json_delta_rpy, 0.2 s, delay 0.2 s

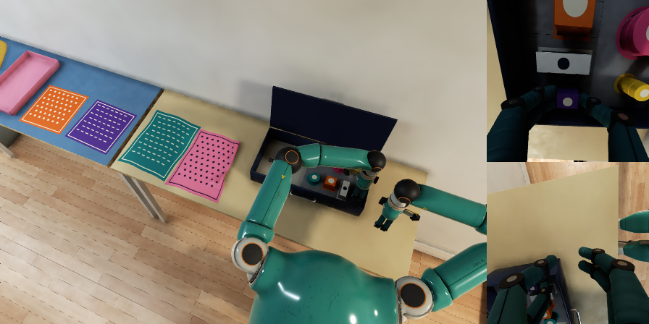R 371 -179 142, 1 0 -100, -97 25 -1, 32, tips 0 -25 146, 12 24 147, -12 23 147. L 500 -95 68, 1 0 -100, 99 -11 1, 30, tips 0 24 146, 12 -23 147, -12 -23 147. Base. Camera -173 132 1329, 47 17 -87, 27 -96 -4

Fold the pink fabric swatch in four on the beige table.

{"right": {"position": {"x": -16.6, "y": 30.5, "z": -4.6}, "rotation": {"roll": 0.3, "pitch": 0.0, "yaw": 5.7}}, "left": {"position": {"x": -12.7, "y": 23.4, "z": 23.5}, "rotation": {"roll": 0.0, "pitch": 0.0, "yaw": 0.4}, "thumb": {"thumb_x": 0.0, "thumb_y": 1.0, "thumb_z": 0.0}, "index": {"index_x": 0.0, "index_y": -1.1, "index_z": 0.1}}}
